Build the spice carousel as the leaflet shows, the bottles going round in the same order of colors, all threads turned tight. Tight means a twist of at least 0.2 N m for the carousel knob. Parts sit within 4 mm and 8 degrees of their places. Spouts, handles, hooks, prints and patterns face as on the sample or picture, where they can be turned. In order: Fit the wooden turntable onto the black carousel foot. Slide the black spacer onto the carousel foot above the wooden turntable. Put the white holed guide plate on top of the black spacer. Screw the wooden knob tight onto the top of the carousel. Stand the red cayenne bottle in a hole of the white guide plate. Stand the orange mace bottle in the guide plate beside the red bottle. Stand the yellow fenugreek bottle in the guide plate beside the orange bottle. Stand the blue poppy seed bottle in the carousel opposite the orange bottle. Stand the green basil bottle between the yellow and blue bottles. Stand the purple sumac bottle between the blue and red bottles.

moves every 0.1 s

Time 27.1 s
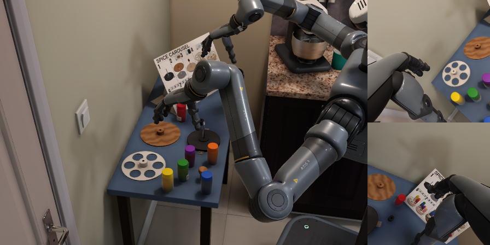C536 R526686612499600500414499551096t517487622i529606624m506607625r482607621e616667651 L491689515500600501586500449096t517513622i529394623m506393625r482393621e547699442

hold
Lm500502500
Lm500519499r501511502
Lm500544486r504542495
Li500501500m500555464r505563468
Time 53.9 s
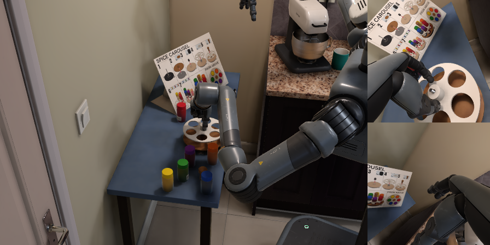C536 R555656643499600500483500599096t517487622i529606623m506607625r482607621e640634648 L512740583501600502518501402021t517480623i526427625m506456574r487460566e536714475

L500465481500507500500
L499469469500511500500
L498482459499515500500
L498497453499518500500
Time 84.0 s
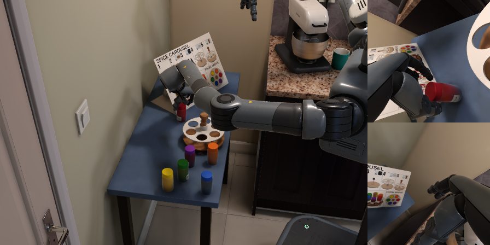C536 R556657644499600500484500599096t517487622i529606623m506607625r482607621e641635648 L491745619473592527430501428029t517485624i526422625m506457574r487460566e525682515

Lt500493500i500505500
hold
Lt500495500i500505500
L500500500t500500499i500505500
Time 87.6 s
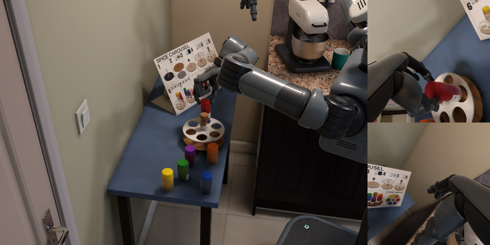C536 R556657644499600500484500599096t517487622i529606623m506607625r482607621e641634648 L514726596504593463600499508015t517475623i526430625m506455564r486457557e532657527

L502504501501500501500
L504510501501500502500e503497504
L503516500e504496506
L501520500e503501506
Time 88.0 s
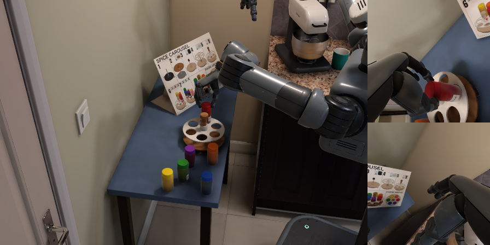C536 R556656644499600500484500599096t517487622i529606623m506607625r482607621e641635648 L515732596503593463600500508015t517475623i526430625m506455564r486457557e533657529

L500521500
L500520500
L500514500
L500509499
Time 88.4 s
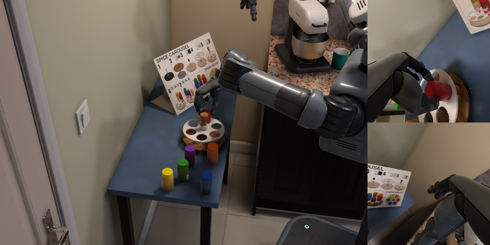C536 R556657644499600500484500599096t517487622i529606623m506607625r482607621e641635648 L515739596503593463600500508015t517475623i526430625m506455564r486457557e533660530

L500504499
hold
hold
L501500500t502491498i499510498
Lt499500500i500501500
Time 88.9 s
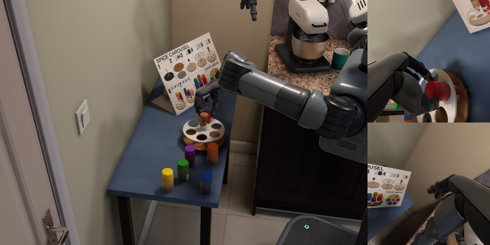C536 R556657644499600500484500599096t517487622i529606623m506607625r482607621e641634648 L515740596503593463600500508016t517475623i526430625m506455564r486457557e533661530

Lt500501500i500499500
L500500500t500501500i500498500
Lt500501500i500498500
Lt500502500i500498500
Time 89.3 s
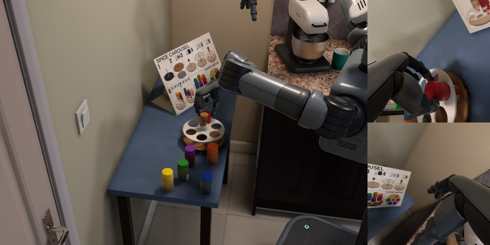C536 R556657644499600500484500599096t517487622i529606623m506607625r482607621e641634648 L516740596503593463600500508020t516478623i526427625m506455564r486457557e533661530

Lt501504500i501497500
Li500498500m500500501
Lt500504500m500501505r500502504
Lt500502500m500500506r500503506
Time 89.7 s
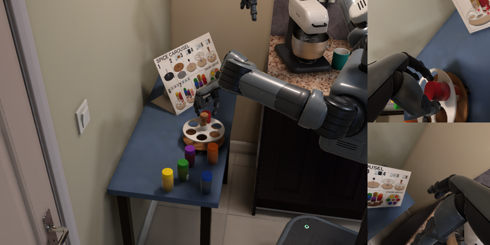C536 R556657644499600500484500599096t517487622i529606623m506607625r482607621e641635648 L516740596503593463600500508025t517482623i526425625m506456567r487458559e533661530

L500494499m500500506r500502507
L500483498m500500506r500501506
L500471492501499500500
L502462482502499500500m500500503r500500502
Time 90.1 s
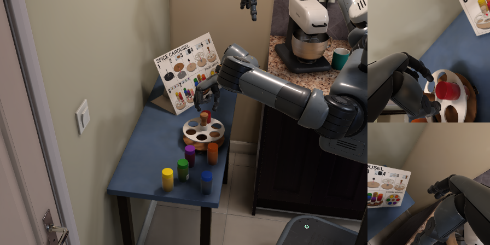C536 R556657644499600500484500599096t517487622i529606623m506607625r482607621e641635648 L516731594503593464600500509025t517482623i526425625m506456574r487460566e532658528

L503467469503498500500e491475465
L504483457505497500500m500500501e489481455
L505499449505496500500i500499500e489489449
L505510447505496500500e491496449
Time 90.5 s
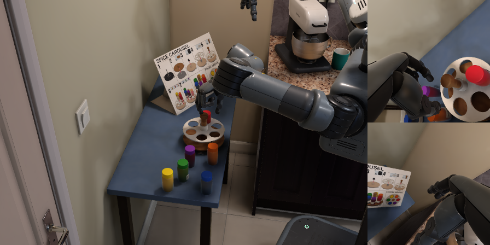C536 R556657644499600500484500599096t517487622i529606623m506607625r482607621e641634648 L517725578504596471599500513025t517482623i526425625m506456575r487460566e527649509

L505516449505497499500e494501450
L506519450505497499500e497505451
L505519457504497500500e500505459
L504516468503497500500
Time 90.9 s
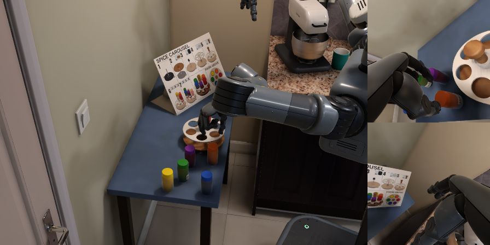C536 R556657644499600500484500599096t517487622i529606623m506607625r482607621e641635648 L519732557506597478599498517026t517482623i526424625m506456575r487460566e525651488

L502511482
L501505493
L500502499500500500500
hold
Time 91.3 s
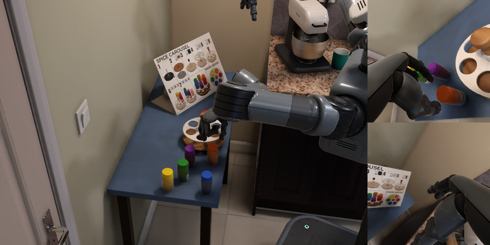C536 R556657644499600500484500599096t517487622i529606623m506607625r482607621e641635648 L520735553506598480598498518026t517482623i526424625m506456575r487460566e526652484

hold
L500505500t500503500i500498500
L500512500
L500517500
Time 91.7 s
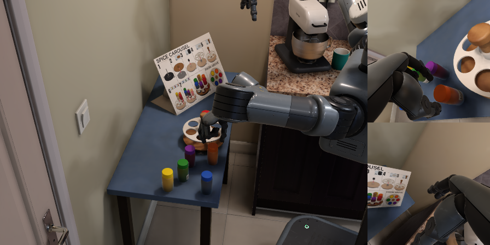C536 R556657644499600500484500599096t517487622i529606623m506607625r482607621e641635648 L520739552506598480598498518029t517485623i526423625m506456575r487460566e525653485

L500519500
L500516500
L500511499
L500505499
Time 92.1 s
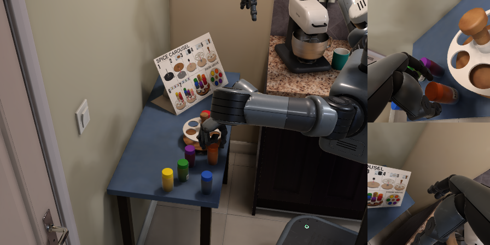C536 R556657644499600500484500599096t517487622i529606623m506607625r482607621e641635648 L520745552506598480598498518029t517485623i526422625m506456575r487460566e524657486

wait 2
Lt500497500i500503500
Lt500494500i499505500
hold
Lt500496500i500505500
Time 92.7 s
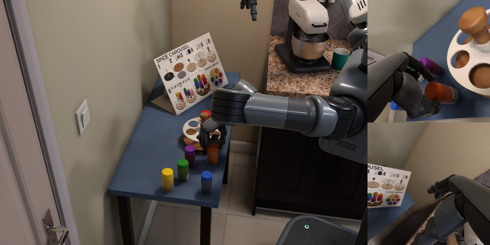C536 R556657644499600500484500599096t517487622i529606623m506607625r482607621e641635648 L520745552506598480598498518024t517481623i526426625m506456575r487460566e524657486

Lt500496500i500505500
Li500505500
Lt500501500i500502500
Lt501494499i500506499m500500499
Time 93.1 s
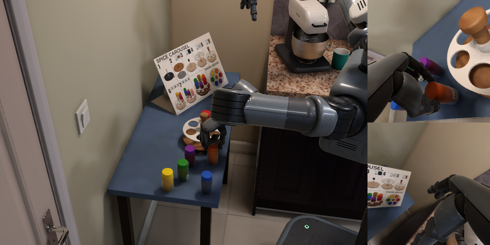C536 R556657644499600500484500599096t517487622i529606623m506607625r482607621e641635648 L520745552506598480598498518019t516479624i526431625m506456575r487460566e524657486

Lt501486497i499513496m500500497r500500497
Lt502480495i499518494
L500498501m500500497r500500497
L500489501t503480495i498518494m500500497r500500497
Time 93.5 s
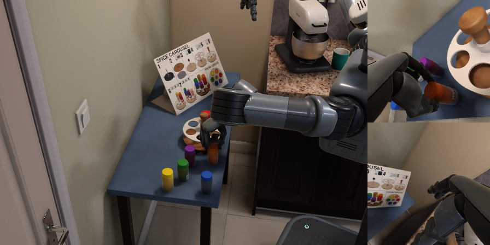C536 R556657644499600500484500599096t517487622i529606623m506607625r482607621e641635648 L520745552506598480598498518016t515477623i525432624m506456572r487460563e524657486

L499477502500502500500t504481496m500500497r500500497e504486495
L498464505500507500500m500500497r500500497e507479491
L496455509500513500500m500500497r500500497
L494455514500520500500
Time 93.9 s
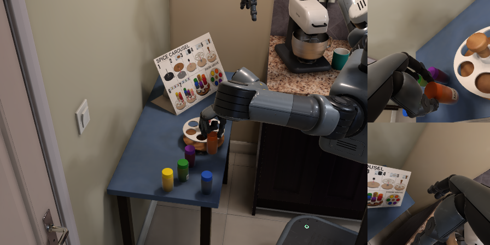C536 R556657644499600500484500599096t517487622i529606623m506607625r482607621e641635648 L519734554504598480599498511016t515476623i525432624m506456568r487460560e526650482

L492460519500525500500m500500497r500499498
L491467522500529500500
L490472523500532500500e507491487
L489477524500533500500m500499498r500499499
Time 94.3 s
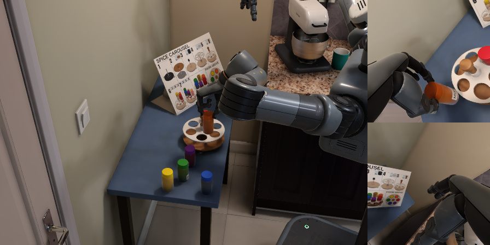C536 R556657644499600500484500599096t517487622i529606623m506607625r482607621e641634648 L514716564495598480594498466016t515476623i525432624m506456565r487459558e530645476

L489479525500534500500
L489482525500535500500
L489483525501535500500
L489484525501536499500e502498497
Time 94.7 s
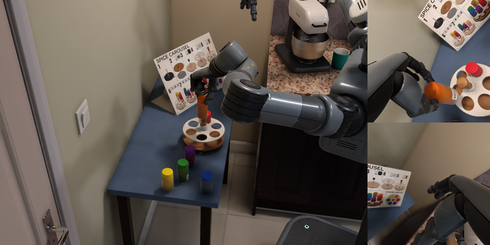C536 R556657644499600500484500599096t517487622i529606623m506607625r482607621e641634648 L510708574486598485569499428016t515476623i525432624m506455563r487458557e531644473

L489484526501536499500e501497502
L489488526501536500500e498499508
L489495526501536500500
L490509524501533500500
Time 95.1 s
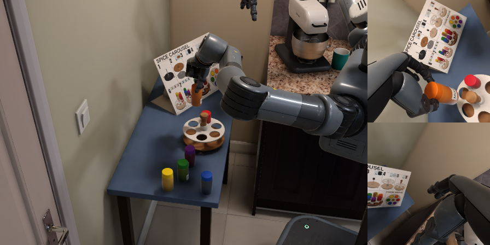C536 R556656644499600500484500599096t517487622i529606623m506607625r482607621e641634648 L505702586481598496523500403016t515476623i525432624m506455563r487458557e530644476

L491525520500527500500
L494539512500517500500t505481495r500499499
L498547504e493517507
L501541499e496511504
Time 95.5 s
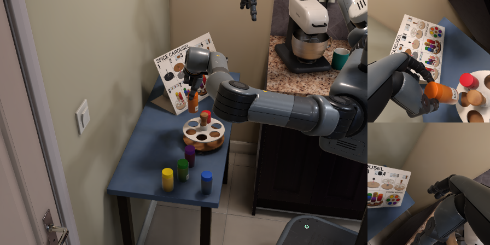C536 R556657644499600500484500599096t517487622i529606623m506607625r482607621e641634648 L502718593481598503490501401016t516477623i525432624m506455563r486457556e526651482

L501529498
L501514499
L501505500
hold
